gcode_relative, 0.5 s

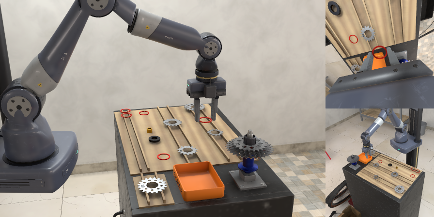R 591 86 152, -1 0 -100, 97 25 -1, 42. Base. Camera 508 -1065 624, -4 93 -36, 100 4 -1

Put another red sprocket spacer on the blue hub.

G91 G1 X82.5 Y-83.7 Z26.9 A0.0 B0.0 C0.0 S31.6
